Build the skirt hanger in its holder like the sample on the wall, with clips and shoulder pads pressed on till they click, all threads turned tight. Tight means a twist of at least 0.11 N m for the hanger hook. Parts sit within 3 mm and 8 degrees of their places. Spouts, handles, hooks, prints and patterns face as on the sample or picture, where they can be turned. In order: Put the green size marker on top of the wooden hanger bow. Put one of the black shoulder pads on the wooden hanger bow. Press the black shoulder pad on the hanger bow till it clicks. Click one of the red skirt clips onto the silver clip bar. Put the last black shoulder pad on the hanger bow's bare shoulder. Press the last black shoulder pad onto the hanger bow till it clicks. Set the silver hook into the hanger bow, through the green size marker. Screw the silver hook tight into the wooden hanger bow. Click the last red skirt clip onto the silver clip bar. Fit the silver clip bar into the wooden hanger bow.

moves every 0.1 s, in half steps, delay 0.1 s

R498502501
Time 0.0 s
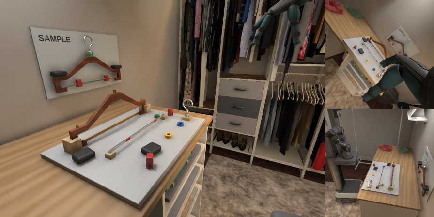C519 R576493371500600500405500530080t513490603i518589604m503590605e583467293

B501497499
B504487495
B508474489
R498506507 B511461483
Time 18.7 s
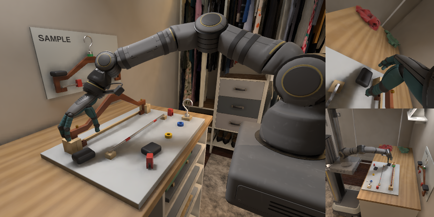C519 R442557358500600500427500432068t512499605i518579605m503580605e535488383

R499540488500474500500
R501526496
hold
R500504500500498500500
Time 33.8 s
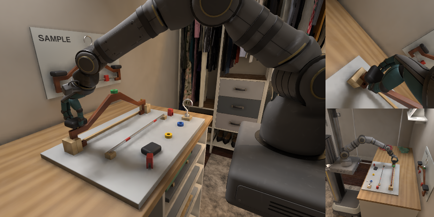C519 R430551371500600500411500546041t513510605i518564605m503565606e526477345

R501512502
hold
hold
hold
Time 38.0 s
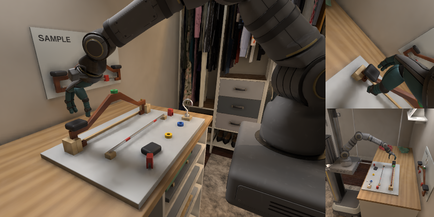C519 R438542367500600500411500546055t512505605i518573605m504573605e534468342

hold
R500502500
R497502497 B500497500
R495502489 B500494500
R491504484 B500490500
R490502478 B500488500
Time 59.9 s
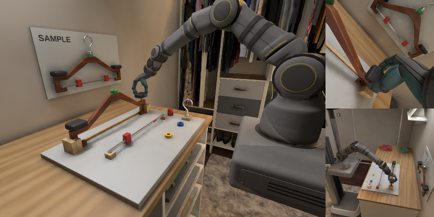C519 R472549450500600500411500547041t513512604i518565605m504566605e549474391

R500502500
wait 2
R502506499498502501500
R502510499
R502514499
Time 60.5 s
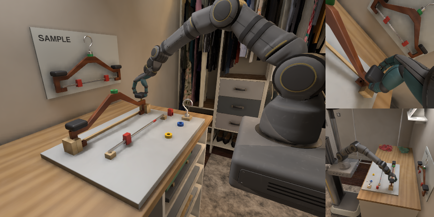C519 R472550450500600500412500547041t513512604i518565605m504566605e550474391

R501516502
R501516502
R501516502
hold
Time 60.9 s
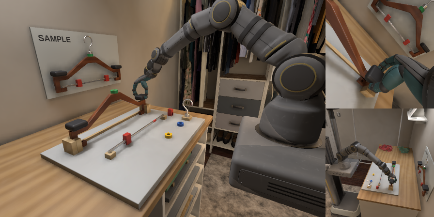C519 R472552450500600500412500547041t513512604i518565605m504566605e549475391

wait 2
Rt500510499i499494499m500497499
Rt500504500i500497500m500499500
Rt500499500i500501500m500501500
Rt500499500m500501500
Rt500498500i500502500m500502500
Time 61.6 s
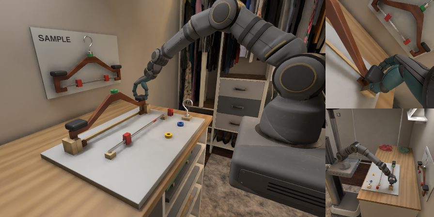C519 R472553450500600500412500547044t513510604i518567605m504567605e549475391

Rt500498500i500502500m500502500
Rt500496500i500505500m500505500
Rt500496500i500505500
hold
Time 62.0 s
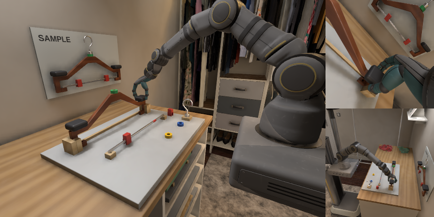C519 R472553450500600500412500547050t513508604i518570605m504570605e549475391

hold
hold
R504488499
R507470496
R522466488
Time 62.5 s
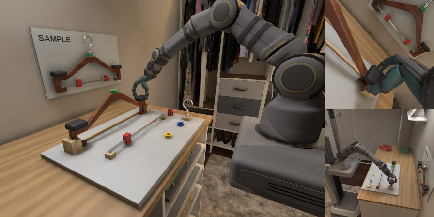C519 R472552450500600500412500547054t513506604i518573605m504572605e549475391

R538474479
R542496478
R535510484
R518522491
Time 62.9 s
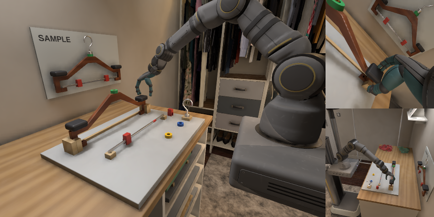C519 R478548447500600500412500547054t513506604i518573605m504572605e554469389

R507526496
R502528499
R502534499m499500501
R502536499
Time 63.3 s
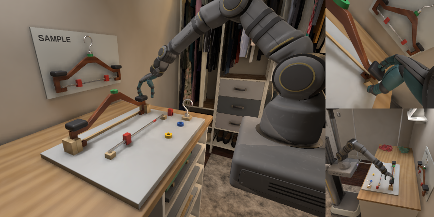C519 R479549446498600501412498547055t513505604i518573605m504573604e555468389

hold
hold
R502520499
R502510499
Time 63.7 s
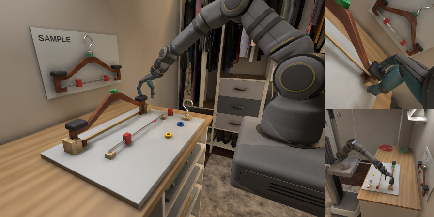C519 R479550446497600502412496547055t513505604i518573605m504573604e556468389

R502500499m499501502
R502492499
R502480501
R501470502
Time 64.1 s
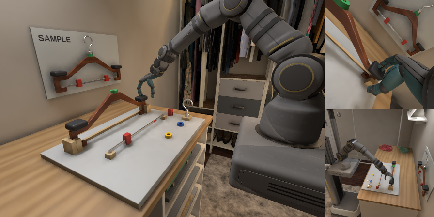C519 R480549446499600500412499547056t513505604i518573605m503574606e556468388

R500464500m501499499
R500468500
R500478500
hold
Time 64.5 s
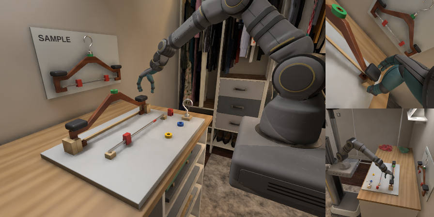C519 R480543446500600500412500547055t513505604i518573605m504573605e556466387

hold
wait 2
R500502500
Re502506491
R501500502e503516489
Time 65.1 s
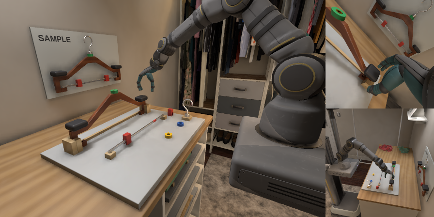C519 R480542446500600500412500547055t513505604i518573605m504573605e556466386

Re506526486
R501500502e508530485
Re509532487
Re507532488
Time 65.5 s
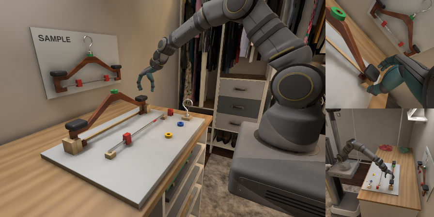C519 R480542446500600500412500547055t513505604i518573605m504573605e557470385

R500502500e506528490
R500504500e504520493
hold
hold
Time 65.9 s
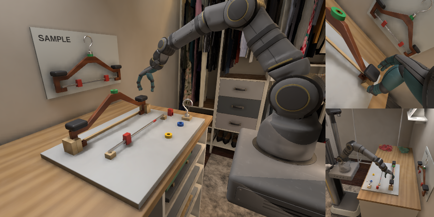C519 R480542446500600500412500547055t513505604i518573605m504573605e558475383

hold
R504486499
R510474497498500501500t500504500i500497500m500497500
R533472493495500504500t500506500i500495500m500495500
R558488486491500507500i500495500
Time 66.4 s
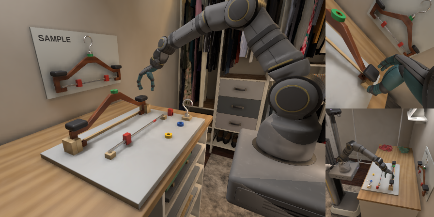C519 R480540445500600499412500547054t513506604i518572605m504573605e558475382

R590504479486500508500t500505500i500495500m500495500
R609512472480500510500t500501500i500499500m500499500
R623516470478500510500t500505500i500497500m500498500
R627518471477500513500t500501500m500498500
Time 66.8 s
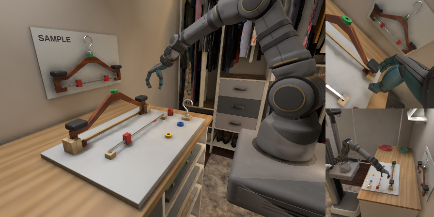C519 R492539442496600493412500547043t513511604i518567605m504567605e567469379

R627522473477500513500t500502500m500499500
R627524479477500513500t500506499i500495499m500497499
R616528493476500511500t500502500i500499500m500499500
R602532507478498510500t500505500i500496500m500498500
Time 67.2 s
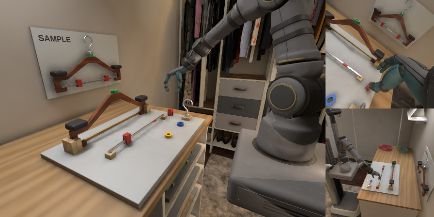C519 R514541437488597480412499548038t513514604i518564605m504566605e577465374

R574548521480498510500t500498500i500502500m500500501
R554566529480498510500t500498500
R534588520480500510500
R525602508480500510500
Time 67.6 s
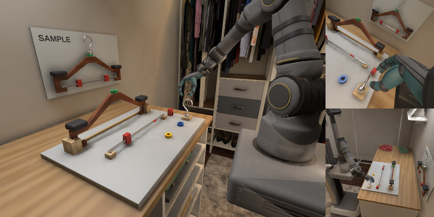C519 R528548439483593468412500547036t513516604i518563605m504565606e580467380

R515594496484500509500m500500499
R511574493489500507500
R505544495
hold
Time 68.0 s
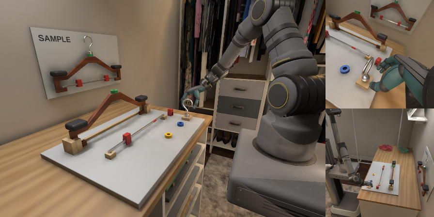C519 R531563439478588459412500547037t513515604i518565605m504565605e580473391

R499508498498500501500
hold
hold
hold
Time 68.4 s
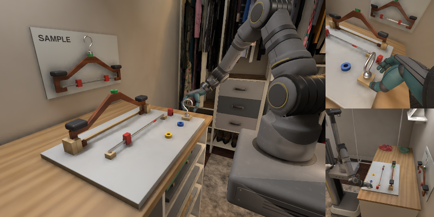C519 R532565439477587457412499547038t513514604i518565605m504565605e581474393

hold
R493514489499502498500
R488524480
R484528471499502498500
R484522473
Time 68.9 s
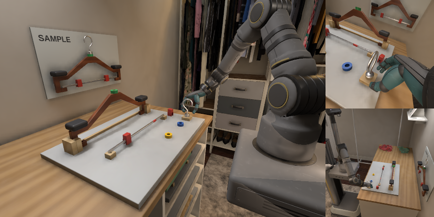C519 R531567437477587457412500548038t513514604i518565605m504565605e580474393

R491514482
R495508491
hold
Rt500502500i500498500m500498500
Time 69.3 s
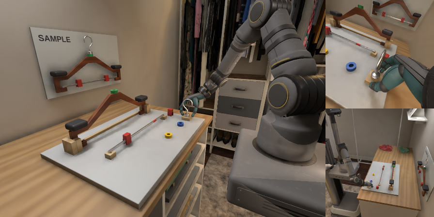C519 R529569434477587457412500548038t513514604i518565605m504565605e580474392

Rt500505500i500496500m500500501
hold
Rt500504500i500496500m500501500
Rt500503500i500496500
Rt500503500
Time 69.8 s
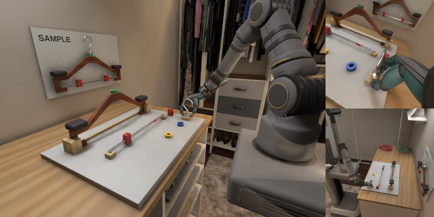C519 R529569434477587457412500548032t513519604i518561605m504566606e580474392

Rt500503500i500497500
Rt500503500i500496500
Rt500503500
Rt500498500i500496500
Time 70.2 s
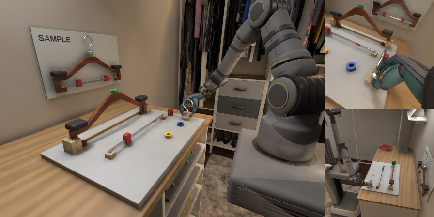C519 R529569434477587457412500548027t513521604i518557605m504566605e580474392

Rt499500500i500501500
Rt500504499i500498500m500498500
Rt501509498i500496499m500497500
Rt501509498
Rt501510498i500495498m500497499
